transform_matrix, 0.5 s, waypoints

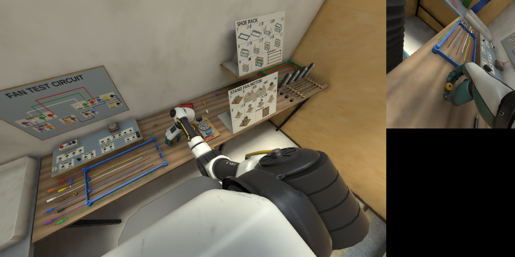R 462 -127 827, 0 0 -100, -1 100 1, 30, tips 15 25 124, 24 70 125, 6 69 126, -10 41 62, -21 40 56. Base. Head -29 55. Camera 54 -37 1553, 50 -28 -82, -49 -87 0
matrix: -1.000 -0.012 -0.005 0.462 -0.012 1.000 0.005 -0.127 0.004 0.005 -1.000 0.827; gripper: 0.030; thumb: 0.015 0.025 0.124; index: 0.024 0.070 0.125; middle: 0.006 0.069 0.126; ring: -0.010 0.041 0.062; little: -0.021 0.040 0.056
base: 0.000 0.000 0.000
head: -0.507 0.958

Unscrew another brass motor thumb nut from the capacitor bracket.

matrix: -1.000 -0.012 -0.004 0.461 -0.012 1.000 0.005 -0.127 0.004 0.005 -1.000 0.847; ring: -0.010 0.040 0.066; little: -0.021 0.039 0.060
